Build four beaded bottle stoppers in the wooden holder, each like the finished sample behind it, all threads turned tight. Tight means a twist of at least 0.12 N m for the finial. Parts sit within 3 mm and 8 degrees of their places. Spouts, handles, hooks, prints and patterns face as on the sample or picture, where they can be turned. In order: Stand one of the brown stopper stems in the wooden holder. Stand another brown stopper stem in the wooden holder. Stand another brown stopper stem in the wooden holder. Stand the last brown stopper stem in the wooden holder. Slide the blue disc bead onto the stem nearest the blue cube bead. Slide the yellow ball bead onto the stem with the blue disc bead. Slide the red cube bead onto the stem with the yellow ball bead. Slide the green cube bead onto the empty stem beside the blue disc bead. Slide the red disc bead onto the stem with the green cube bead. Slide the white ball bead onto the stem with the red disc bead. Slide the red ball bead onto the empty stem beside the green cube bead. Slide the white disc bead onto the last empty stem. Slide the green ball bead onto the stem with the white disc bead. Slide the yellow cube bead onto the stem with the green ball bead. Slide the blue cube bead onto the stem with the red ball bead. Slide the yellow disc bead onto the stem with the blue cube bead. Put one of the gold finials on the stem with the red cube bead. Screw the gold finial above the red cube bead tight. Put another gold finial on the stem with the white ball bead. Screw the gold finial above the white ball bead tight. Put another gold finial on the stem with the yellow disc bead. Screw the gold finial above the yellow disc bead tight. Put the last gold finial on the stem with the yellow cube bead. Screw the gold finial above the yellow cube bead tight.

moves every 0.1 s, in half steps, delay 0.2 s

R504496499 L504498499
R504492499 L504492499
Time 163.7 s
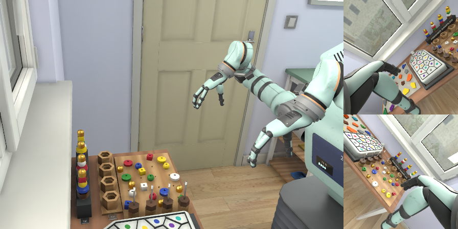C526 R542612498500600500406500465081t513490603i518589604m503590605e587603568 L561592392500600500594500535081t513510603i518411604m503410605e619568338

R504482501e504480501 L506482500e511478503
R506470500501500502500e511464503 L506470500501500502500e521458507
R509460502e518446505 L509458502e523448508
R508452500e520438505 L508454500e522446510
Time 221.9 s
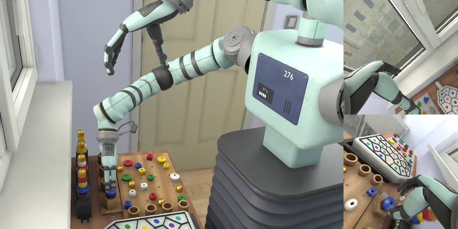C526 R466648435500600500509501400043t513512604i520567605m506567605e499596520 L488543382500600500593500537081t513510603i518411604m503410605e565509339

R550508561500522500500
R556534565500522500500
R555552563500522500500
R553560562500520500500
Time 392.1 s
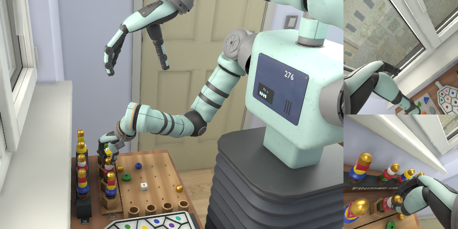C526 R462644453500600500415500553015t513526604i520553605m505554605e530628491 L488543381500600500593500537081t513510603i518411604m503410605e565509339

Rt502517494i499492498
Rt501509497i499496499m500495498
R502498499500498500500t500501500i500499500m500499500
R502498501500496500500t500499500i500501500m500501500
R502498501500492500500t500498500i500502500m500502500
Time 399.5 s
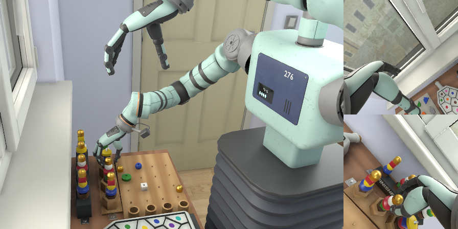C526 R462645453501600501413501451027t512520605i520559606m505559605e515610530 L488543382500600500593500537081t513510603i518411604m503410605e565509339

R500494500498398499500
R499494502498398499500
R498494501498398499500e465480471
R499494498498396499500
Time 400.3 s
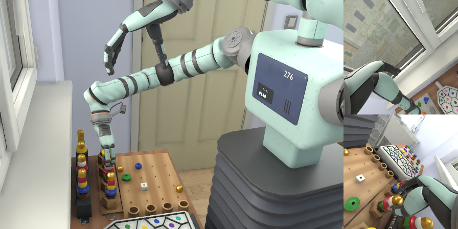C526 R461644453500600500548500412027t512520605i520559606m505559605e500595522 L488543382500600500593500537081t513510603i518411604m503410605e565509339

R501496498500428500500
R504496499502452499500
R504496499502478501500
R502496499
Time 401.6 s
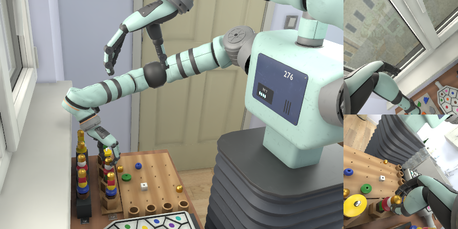C526 R461644453500600500589500453019t513524605i520555606m506555606e493591508 L488543382500600500593500537081t513510603i518411604m503410605e565509339

Rt501516495i499492497m500494497
R502496499500506500500
R502496499500520500500m499493497
R502496501500536500500t502516495i498492498m499492498
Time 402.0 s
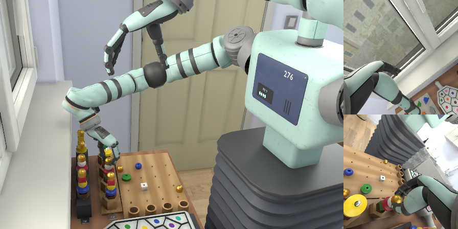C526 R461644453500600500589500453016t513526604i520553605m506554605e493591508 L488543382500600500593500537081t513510603i518411604m503410605e565509339

R504498501500552500500
R504498501500568500500
R502498501500586500500t502514495m500493497
R502498501500596500500t502512496i499494498m500495497
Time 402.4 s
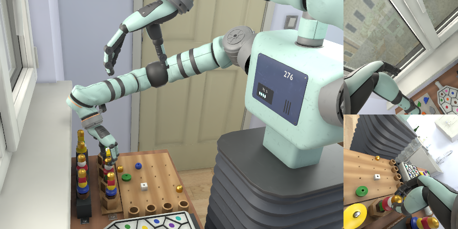C526 R461644453500600501568500427015t512526604i520553605m505554605e497594518 L488543382500600500593500537081t513510603i518411604m503410605e565509339

R504498501500598500500t502510497m500496498
R504498501501598502500t502509497i499495498e541512555
R502498501499598502500t502511497
R504498499499598502500t502512496i499494498m500495498
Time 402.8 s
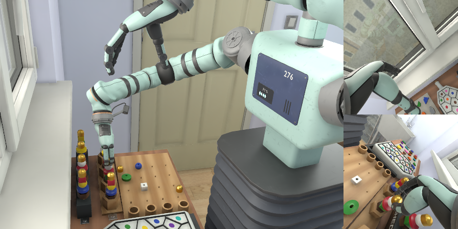C526 R461644453501600501512501401015t512526604i520553605m505554605e503596530 L488543382500600500593500537081t513510603i518411604m503410605e565509339

R506498498500596500500t502515495i499492498m500493498e526532505
R504498499500598500500t502516495
R501498498501600502500t502516495
R501498498501600502500
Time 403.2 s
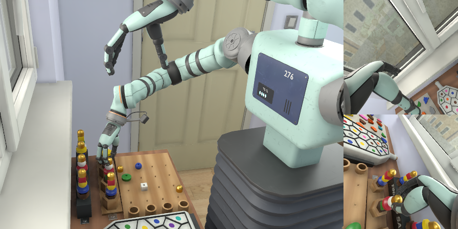C526 R462644453501600501434501425015t512526604i520553605m505554605e512602535 L488543382500600500593500537081t513510603i518411604m503410605e565509339

R502498499502600501500t502514496
R502498499502600501500t502512497i499493498
R501498498502600501500t502511497i499494498m500494498
R503498497502590501500t502511497m500495498
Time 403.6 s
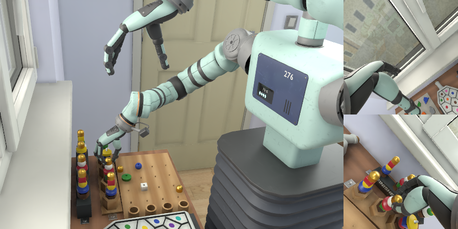C526 R462644453501600499400501491015t512526604i520553605m505554605e516615520 L488543382500600500593500537081t513510603i518411604m503410605e565509339

R504498499504570501500t502510497i499496498m500496498
R504498499504546499500t501509498i499496499
R504498499502520499500m499497499
Rt502511497i499495499m499495499
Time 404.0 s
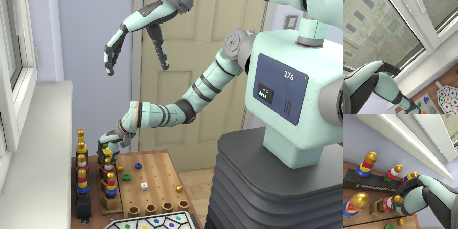C526 R461644453500600499411501545015t513525604i520553605m506554605e522624502 L488543382500600500593500537081t513510603i518411604m503410605e565509339

R502498501502500501500i499494498
Rt502510497m500495498
Rt501509497i499495498m500496498
Rt501505498i500497499m500498499
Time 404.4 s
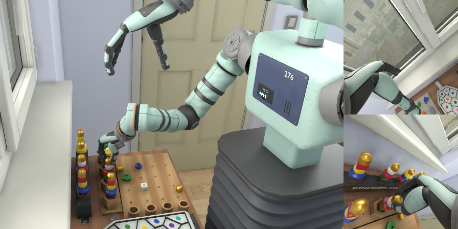C526 R462644453500600500415500553015t513526604i520553605m505554605e524625497 L488543382500600500593500537081t513510603i518411604m503410605e565509339

Rt500501500i500500501m500500501
R502496501500496500500t500499500i500501500m500501500
R502498501500490500500t500499500i500502500m500502500
R502498501500480500500t500498500i500502500m500502500
R502496501500462500500t500498500i500503500m500503500
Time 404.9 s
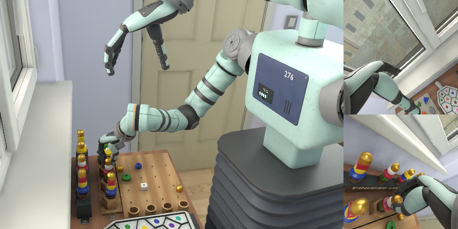C526 R462644453500600501415500552018t513524604i520554606m505555606e523625498 L488543382500600500593500537081t513510603i518411604m503410605e565509339

R502496501499440498500t500496500i500504500m500504500
R501498502499418498500m500502500
R501498502498402499500m500501500
R502496501498398499500
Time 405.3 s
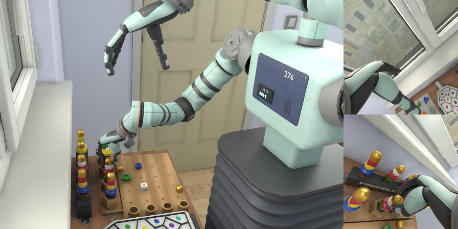C526 R462644453500600501401500517025t512521604i520558605m505559605e517618516 L488543381500600500593500537081t513510603i518411604m503410605e565509339

R502494501498396499500
R502494501498396499500
R501496502498398499500
R498494501498398499500
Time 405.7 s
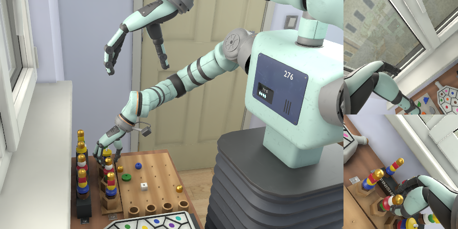C526 R462645453501600502418501443027t512520604i520559605m505559605e512603534 L488543382500600500593500537081t513510603i518411604m503410605e565509339

R498494501498398499500
R498494501498396499500
R499494498498396499500
R501494496498398499500
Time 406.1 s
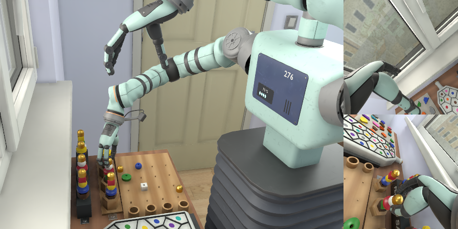C526 R462645453500600502472502404027t512520604i520559605m505559605e506594536 L488543382500600500593500537081t513510603i518411604m503410605e565509339

R501494498498398501500
R503496497500396500500
R503496497500406500500
R501494498500428500500
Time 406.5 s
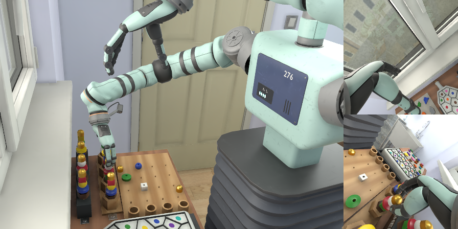C526 R461644453500600500548500412027t512520604i520559605m505559605e498592523 L488543382500600500593500537081t513510603i518411604m503410605e565509339

R502494499502452499500
R502496501502478501500
hold
hold
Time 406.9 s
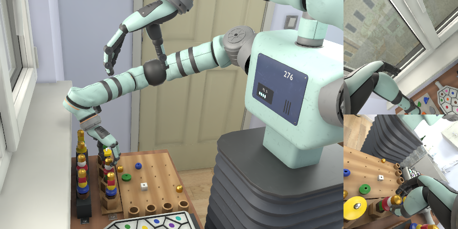C526 R461644453501600500588499453027t512520604i520559605m505559605e492589509 L488543382500600500593500537081t513510603i518411604m503410605e565509339

hold
Rt500505500i500494500m500495500
hold
Rt500505500i500494500m500495500
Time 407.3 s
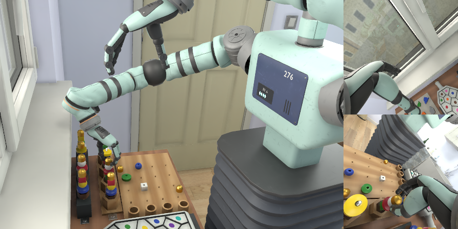C526 R461644453500600500589500454027t512520604i520559605m505559605e492589508 L488543382500600500593500537081t513510603i518411604m503410605e565509339

Rt500502500i499498500m500499500
Rt501508498i499496498m500496498
Rt501514495i498493497m500494497
R504498499500506500500t502516495i499492498m500493497
R504496499500520500500t501516495i499492498m500493497
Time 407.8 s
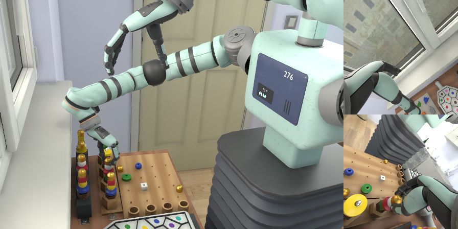C526 R461644453500600500589500453017t513524604i520553606m505554605e492589508 L488543382500600500593500537081t513510603i518411604m503410605e565509339

R502496499500536500500t501516495i499491498m500492497
R502496501500552500500t501517494i498491497m499491497
R504498501500570500500
R502498501500586500500t502516495i499492497
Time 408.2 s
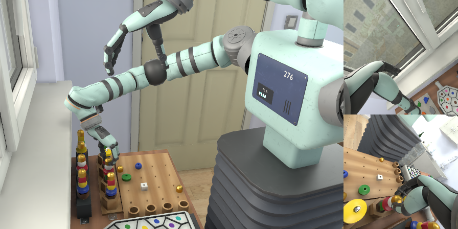C526 R461644453500600500581500441015t512526604i520552605m506554605e494590512 L488543382500600500593500537081t513510603i518411604m503410605e565509339

R502498501500594500500t503515496i499493498m500492497
R502498501498598501500t502514496m500493497
R502498501499600502500t502513496i499495498e537506558
R504498499501598502500t501511497m500495498
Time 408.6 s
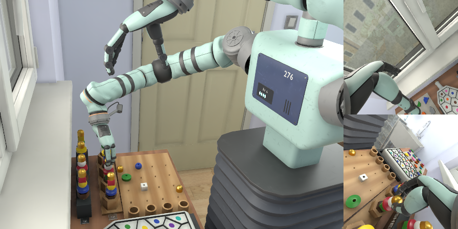C526 R461644453501600501531501405014t512526604i520552605m505553605e500593527 L488543382500600500593500537081t513510603i518411604m503410605e565509339

R504498499500598500500t501510497i499495498e526512526
R504498499498598501500t501509497i499496499
R504498499499598502500t502510497i499495499
R504498499501600502500t502512497m500494498
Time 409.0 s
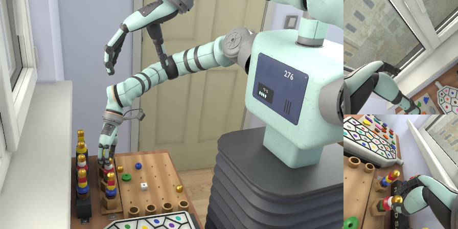C526 R461644453501600501458501409015t512525604i520552605m505554605e507594537 L488543382500600500593500537081t513510603i518411604m503410605e565509339

R501498498500600500500t502513496i499494498
R501498498502600501500
R502498499502600501500t501512496
R502498499502600501500t501511497
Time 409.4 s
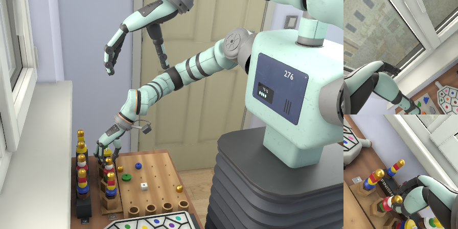C526 R462644453501600499407501463015t512526604i520552605m505554605e511604531 L488543382500600500593500537081t513510603i518411604m503410605e565509339

R504498499504590501500
R506498498504570501500
R506498498504544499500
R504498499502520499500
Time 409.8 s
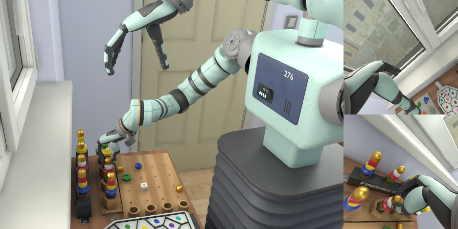C526 R461644453500600499406501535015t512525604i520552605m505554605e516619510 L488543382500600500593500537081t513510603i518411604m503410605e565509339

hold
hold
hold
Rt501507498i500497499m500497499
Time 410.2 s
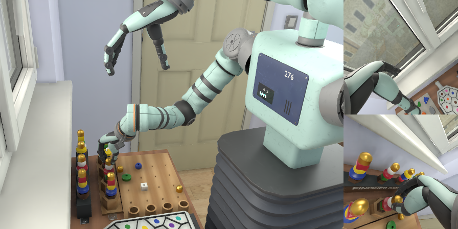C526 R462644453500600500415500553015t512525604i520552605m505554605e520623501 L488543382500600500593500537081t513510603i518411604m503410605e565509339

R502498499500498500500t500501500i500499500m500499500
R502498499500492500500t500499500i500501500m500501500
R502498501500486500500t500498500i500502500m500502500
R502498501500470500500t500498500i500502500m500503500
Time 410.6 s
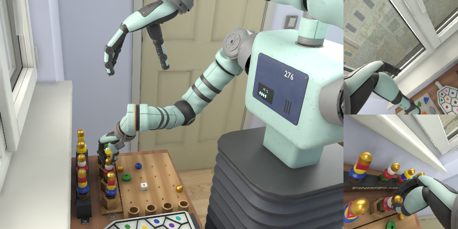C526 R462644453500600500415500553016t512525604i520553605m505554605e520622501 L488543382500600500593500537081t513510603i518411604m503410605e565509339

R502498501500450500500t500498500i500503500m500503500
R501496502500426500500t500497500i500503500m500503500
R501496502499406498500
R503496503499396498500i500502500
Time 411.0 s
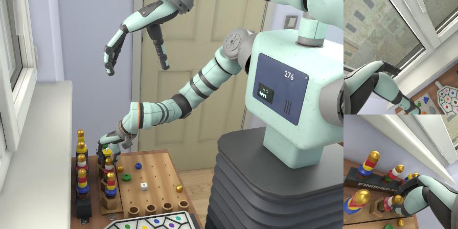C526 R462645453500600501405500531021t512522604i520555605m505557605e516619511 L488543381500600500593500537081t513510603i518411604m503410605e565509339

R503496503498396499500
R501494502498396499500
R500494500498396499500t501499500i500501500
R500496500498398499500
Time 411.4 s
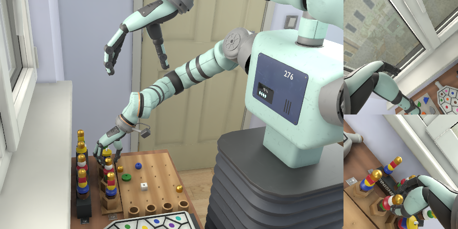C526 R462645453501600501414501450026t512520604i520558605m505559605e510600535 L488543382500600500593500537081t513510603i518411604m503410605e565509339

R498494501498398499500
R498494501498398499500
R498494499498398501500
R501494498498396501500
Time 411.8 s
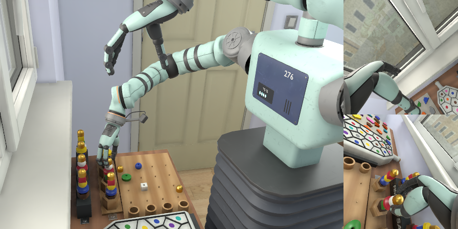C526 R462645454501600502474502403027t513520604i520559605m505559605e504590535 L488543382500600500593500537081t513510603i518411604m503410605e565509339

R503494497498396499500
R501496498499398498500
R501496498500402500500
R501494498500420500500
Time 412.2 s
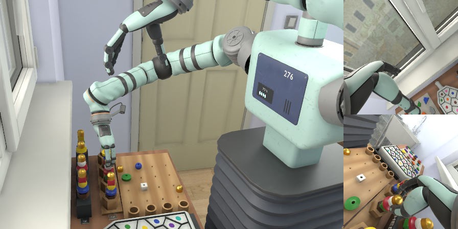C526 R461645453500600500542500409027t513520604i520559605m505559605e498590525 L488543382500600500593500537081t513510603i518411604m503410605e565509339

R502494499502440501500
R504496499502468501500
hold
hold
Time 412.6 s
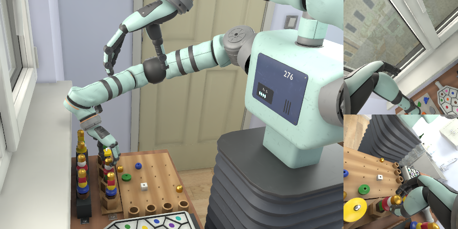C526 R461644453500600500588500452027t513520604i520559605m505559605e492588509 L488543382500600500593500537081t513510603i518411604m503410605e565509339

hold
Rt500503500i500498500m500497500
Rt500505500i500496500m500495500
Ri500496500m500495500
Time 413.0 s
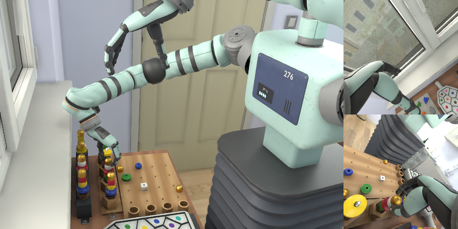C526 R461644453500600500588500453027t513520604i520559605m505559605e492588509 L488543382500600500593500537081t513510603i518411604m503410605e565509339

Rt500504500i500495500m500496500
Rt500504499i499498500m500498499
Rt501511497i499496499m500495498
Rt501518494i499493497m500492496
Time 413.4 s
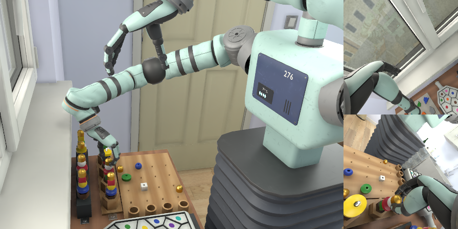C526 R461644453500600500588500453018t513523605i520554605m505554606e492588509 L488543382500600500593500537081t513510603i518411604m503410605e565509339

Rt501518494i499492497m500491496
Rt501518494i499491497m499490496
R502496501500512500500
R502496501500530500500
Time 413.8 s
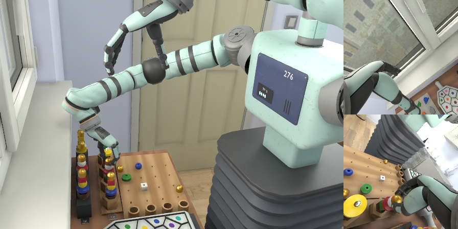C526 R461644453500600500588500453015t513526604i520553605m506554605e492588509 L488543382500600500593500537081t513510603i518411604m503410605e565509339

R502496501500546500500
R502496501500562500500
R504496501501580502500
R504498501501592502500t502516494i498493498
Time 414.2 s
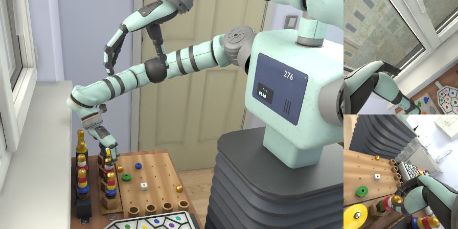C526 R461644453501600501572500431014t513526604i520553605m505553605e493589514 L488543382500600500593500537081t513510603i518411604m503410605e565509339

R502498501498596501500m500491497
R502498501498598501500t502516495i499494498
R504498499500598500500t501515495i499493498e528496548
R504498499500600500500
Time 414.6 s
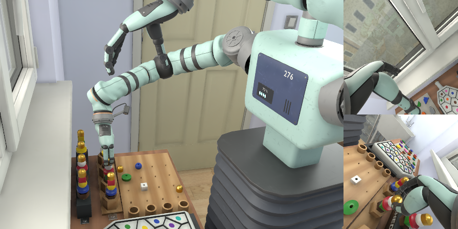C526 R461644453500600501511501401015t513526604i520553605m505553605e500590530 L488543382500600500593500537081t513510603i518411604m503410605e565509339

R504498499501600502500
R504498499501598502500
R504498499499598502500t501514496i499494499m500492497e519558478
R501498498501600502500t501513496
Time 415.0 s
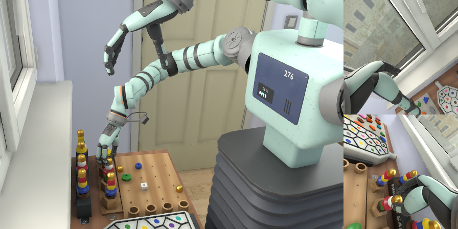C526 R462644453501600501433501426015t513526604i520553605m505553605e506592537 L488543382500600500593500537081t513510603i518411604m503410605e565509339

R502498499501600502500
R502498499502600501500t502512496i499495498m500493497
R501498498502600501500t502511497i500496499m500494498
R501498498502596501500t503510497i500497499
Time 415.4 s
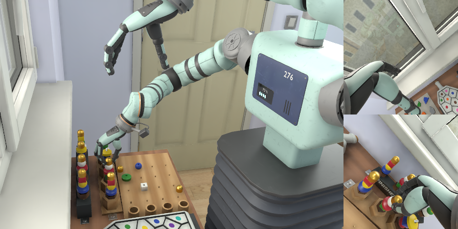C526 R462644453501600499400501492015t511525604i520552605m505554605e509606526 L488543382500600500593500537081t513510603i518411604m503410605e565509339

R504498499502580501500
R506498498504556501500i499497499
R504498501504530501500
hold
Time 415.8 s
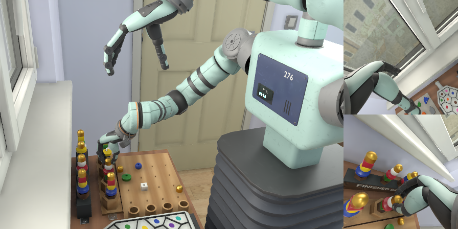C526 R461644453500600499411501546015t510526604i521552605m505554605e514617510 L488543382500600500593500537081t513510603i518411604m503410605e565509339

R502498501502502499500t506510497m500493497
hold
Rt505508498m500495498
Rt501503500i500499500m500498500
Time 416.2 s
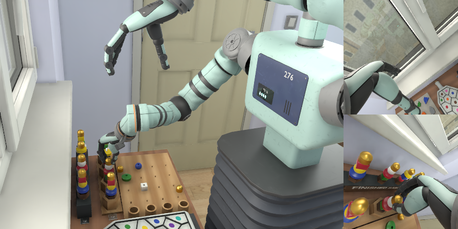C526 R462645453500600500415500553015t511526604i521552605m505554605e516620504 L488543382500600500593500537081t513510603i518411604m503410605e565509339

R502496499500498500500t499500500i500501500m500501500
R502498499500494500500t500499500i500502500m500501500
R502498499500488500500t500498500i500502500m500502500
R502496501500470500500t500497500i500503500m500502500
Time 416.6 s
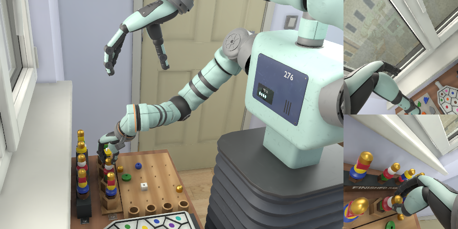C526 R462645453500600501414500551017t510525604i521554605m505555606e516620505 L488543382500600500593500537081t513510603i518411604m503410605e565509339

R502496501498450501500t500496500i500504500m500504500e468454571
R503496503498426501500t500498500i500503500m500503500
R501496504499408498500t502498500
R501496502499400498500i499501500
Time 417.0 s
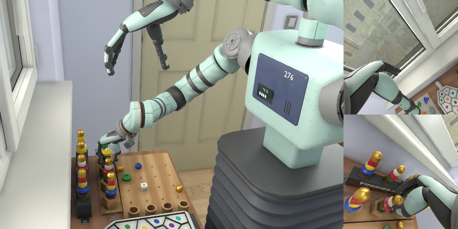C526 R462645453500600500401500516025t510521604i521557605m505559606e510611519 L488543382500600500593500537081t513510603i518411604m503410605e565509339

R501496502498402499500t502499500i499501500
R502494501498418501500
R500494500498442501500t501499500
R500496500498468501500
